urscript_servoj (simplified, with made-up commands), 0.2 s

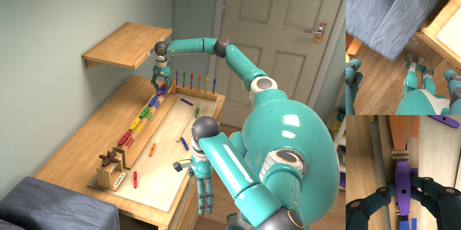R joints 99 85 -88 71 -74 84 19, 520 -502 139, -2 0 -100, -97 22 2, 16, tips 0 -17 145, 12 16 146, -12 16 146. L joints 116 104 -66 131 -56 101 -13, 301 300 292, 0 0 -100, 34 -94 0, 126, tips 0 75 145, 12 -74 147, -12 -74 147. Torso joints 449. Base. Camera 334 991 1063, 6 -81 -59, -99 -11 4
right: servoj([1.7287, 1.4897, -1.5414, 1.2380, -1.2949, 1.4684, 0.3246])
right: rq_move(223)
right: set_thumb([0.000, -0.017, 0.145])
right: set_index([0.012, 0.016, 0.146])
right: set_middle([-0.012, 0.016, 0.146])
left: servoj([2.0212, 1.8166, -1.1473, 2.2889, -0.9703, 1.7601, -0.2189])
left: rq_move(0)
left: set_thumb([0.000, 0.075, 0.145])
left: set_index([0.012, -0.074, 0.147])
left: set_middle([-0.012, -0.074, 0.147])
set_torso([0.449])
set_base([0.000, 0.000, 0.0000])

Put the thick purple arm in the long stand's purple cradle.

right: servoj([1.7255, 1.4884, -1.5419, 1.2380, -1.2955, 1.4650, 0.3245])
right: rq_move(253)
right: set_thumb([0.000, -0.014, 0.144])
right: set_index([0.012, 0.014, 0.145])
right: set_middle([-0.012, 0.014, 0.145])
left: servoj([2.0215, 1.8157, -1.1472, 2.2886, -0.9703, 1.7603, -0.2181])
